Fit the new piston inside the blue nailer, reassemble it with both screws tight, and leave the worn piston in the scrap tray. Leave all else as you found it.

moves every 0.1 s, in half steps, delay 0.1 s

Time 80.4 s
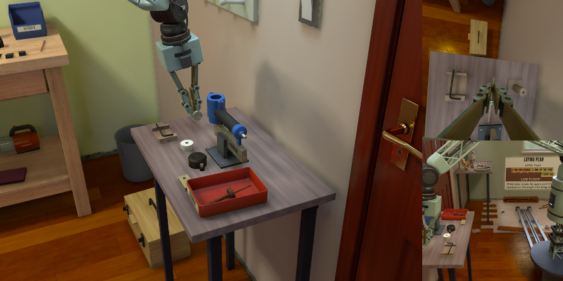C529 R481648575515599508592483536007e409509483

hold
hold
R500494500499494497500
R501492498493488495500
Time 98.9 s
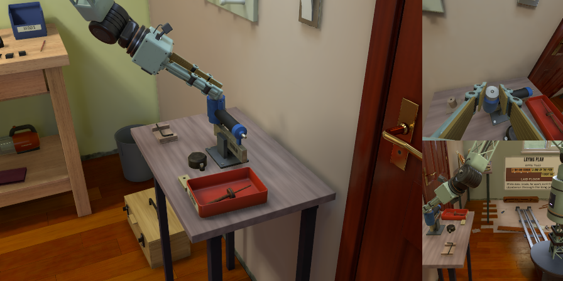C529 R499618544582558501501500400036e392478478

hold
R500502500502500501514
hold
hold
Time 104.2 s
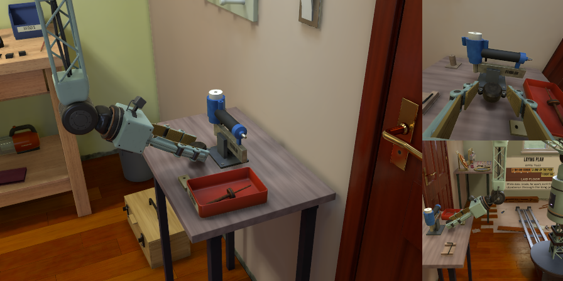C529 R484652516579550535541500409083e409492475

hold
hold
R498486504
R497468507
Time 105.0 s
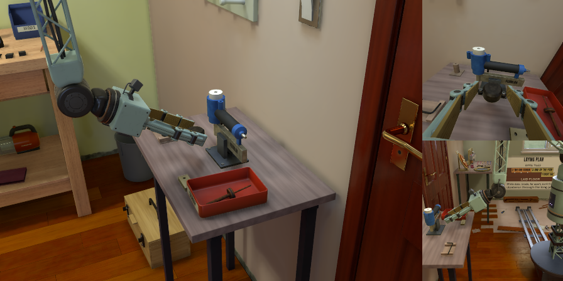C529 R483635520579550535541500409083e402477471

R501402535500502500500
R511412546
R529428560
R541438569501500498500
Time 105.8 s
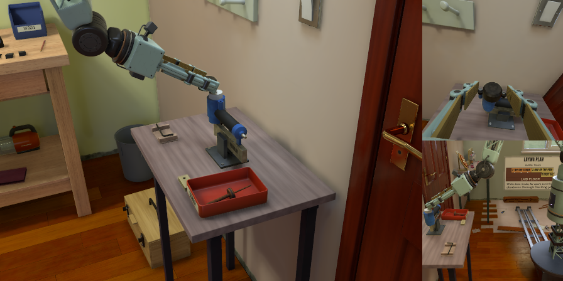C529 R495610541579551533539500408083e395464465

R524512510
R509512504
R502508501
hold
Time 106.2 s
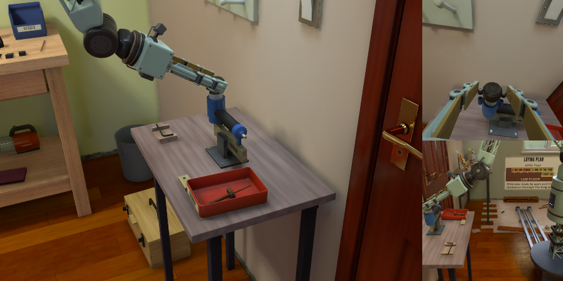C529 R498612543580550534539500408083e398467466

hold
hold
R500504500
R500508500
R500512500
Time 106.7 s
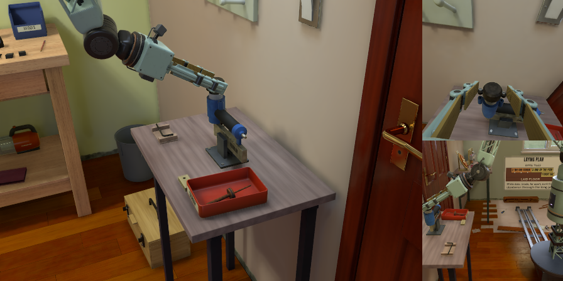C529 R498613543580550534539500408083e398468467

R500510500500498500500
R500508500
hold
R498504499
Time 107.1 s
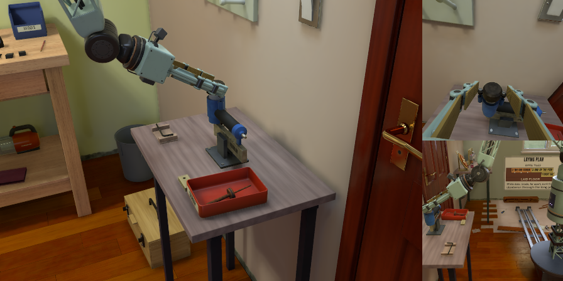C529 R498615543579550535540500408083e399469467

hold
R500502500
R502502501
R502506501
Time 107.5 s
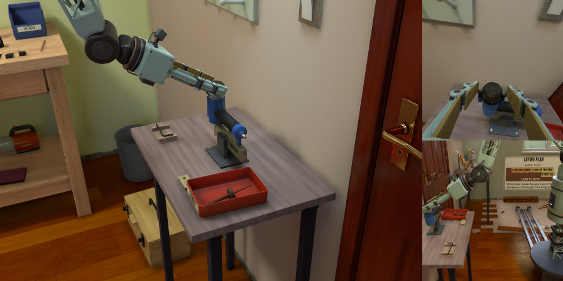C529 R498615543579550534540500408083e399469467

R500508500
hold
hold
hold
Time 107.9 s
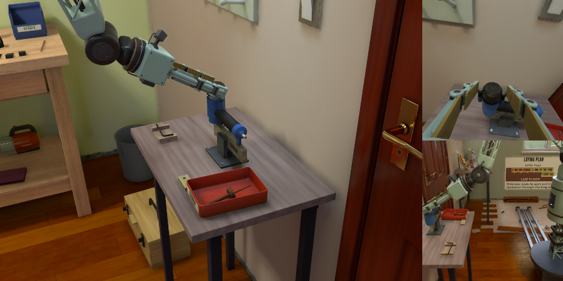C529 R499616543580550535540500408083e399470468

R500508500
R500512500
R500512500
hold
hold
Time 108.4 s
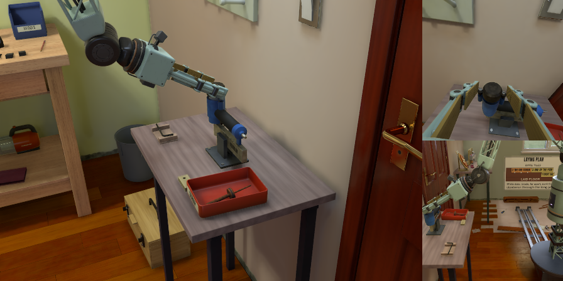C529 R499617543580550535540500408083e399471468

R500508500499500502510
R500508500499500502508
hold
hold
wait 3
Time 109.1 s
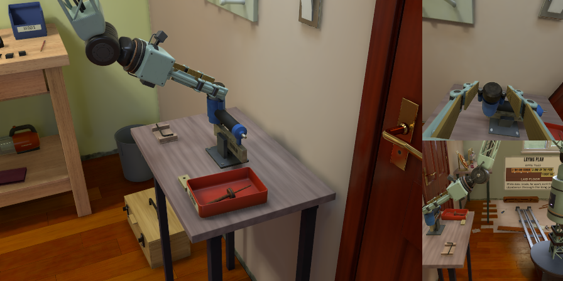C529 R499617543580550534540500408084e399471468

hold
R500496500502500494500
R500488500505500487500
R500480500510500476500
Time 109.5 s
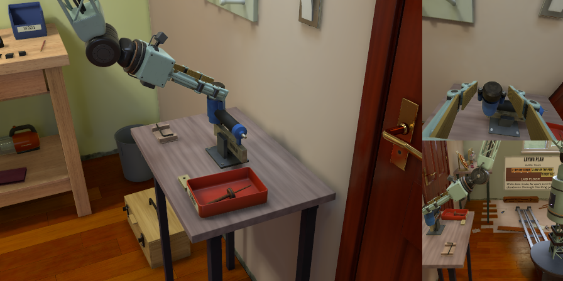C529 R499617543580548535540500408092e399472469

R500472500514502467500
R504476502517502459500
R506484502518500458500
R506492502517500459500
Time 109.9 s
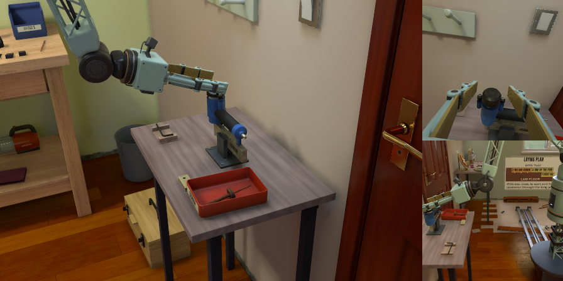C529 R499612543589526538539500408092e400482476

R504496502515502465500
R504500502510502476460
R502500501505500487460
R500500500502500494460
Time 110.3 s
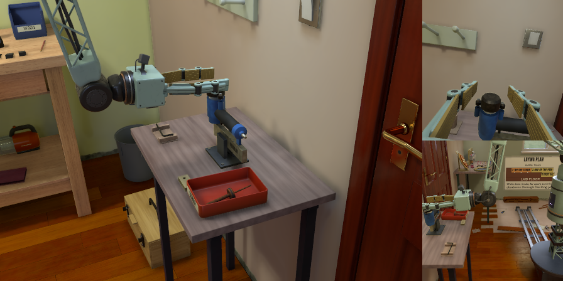C529 R500611543592505539539500408092e403494481

R500500500502500496460
R500500500501500498469
hold
hold
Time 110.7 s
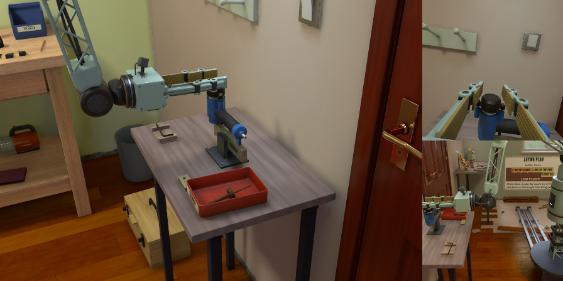C529 R500611543592504539539500408052e403495481

hold
R500504500
R500508500
R502514501
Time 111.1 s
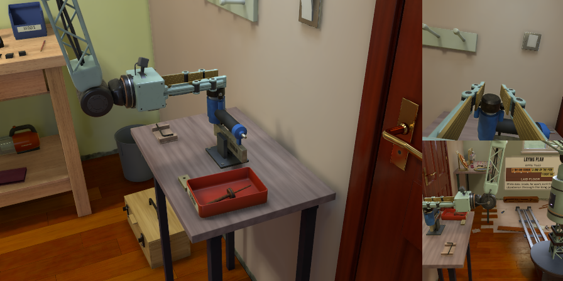C529 R500612543592504539539500408048e403496481

R502516501
R500520500
R498526499
R501528498
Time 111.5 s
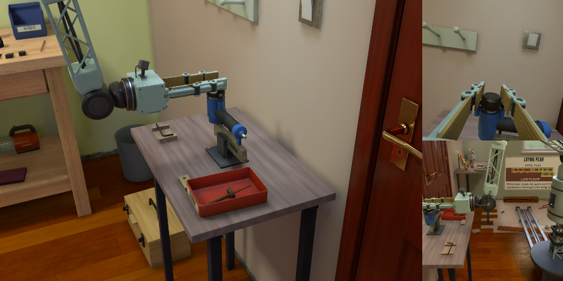C529 R500614543592503539539500408049e404499482

R501528498
R499528497
R498530499
R498532499
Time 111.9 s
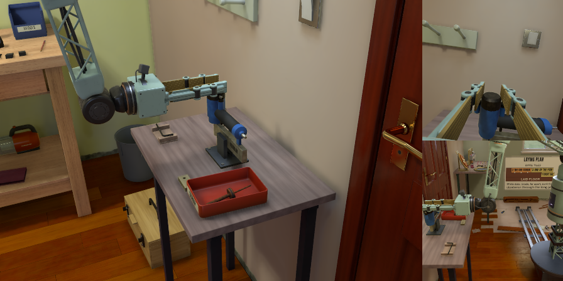C529 R500615543592501539539500408049e404501483

hold
R501532498
hold
hold
R499520497
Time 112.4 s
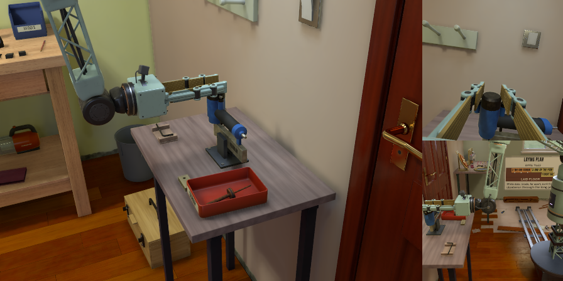C529 R500615544592501539539500408050e405501483

R499510497
R499498497
R499488497498500504536
hold
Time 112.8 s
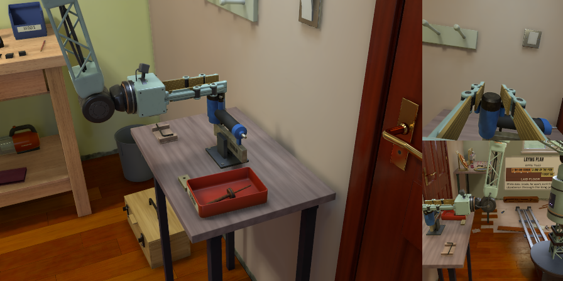C529 R500614543592503539539500408048e404498482

R500494500
hold
hold
hold
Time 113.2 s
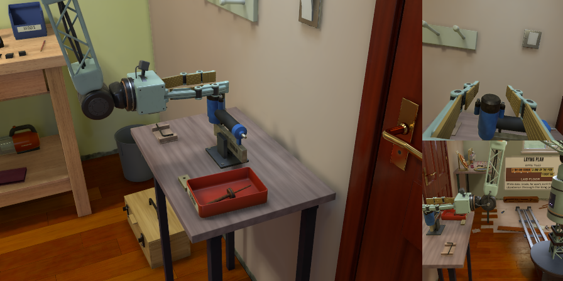C529 R500614543592504539539500408086e404497482

hold
R494504498499500502500
R489508495498500506500
R485510494498500506500
R487508495498500506500
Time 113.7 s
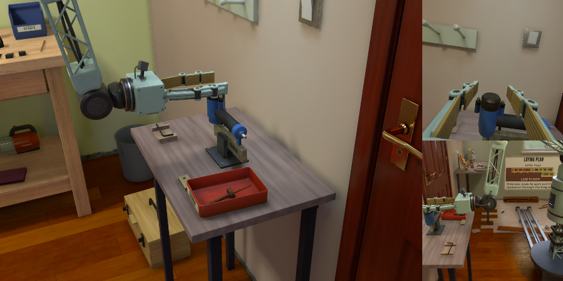C529 R499615543592506539539500408086e403496482

R493506497
R496500498499500502500
hold
hold
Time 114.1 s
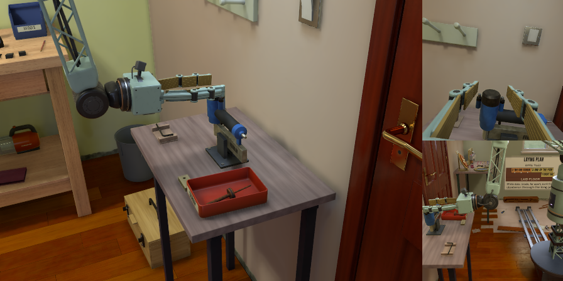C529 R497616542592508539539500408086e402495482

hold
hold
R500506500500500500497
R499514502
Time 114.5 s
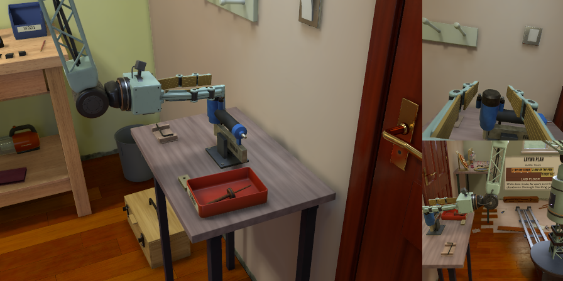C529 R497616542592508539539500408086e402495482

R499516502
R500514500
R502510494
R508506492
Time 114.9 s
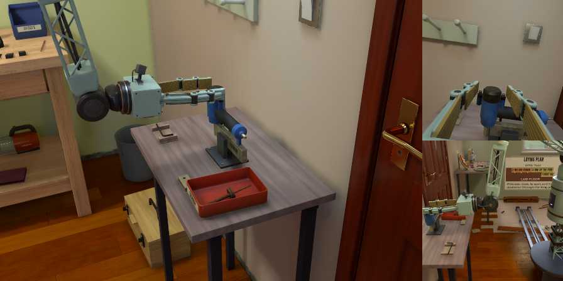C529 R497619542592508539539500408083e403498483

R519502497
R532502507
R540504512
R540504514
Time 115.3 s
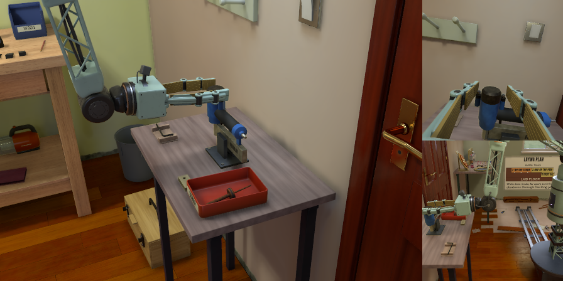C529 R502619544591508540540500408083e406499482

R522502516
R501500518
R479498509
R468496493
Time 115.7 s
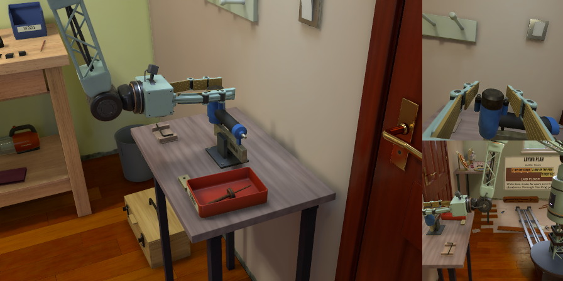C529 R503620546592508539539500408083e405500482

R462496486
R463496485
R480496481
R502500479
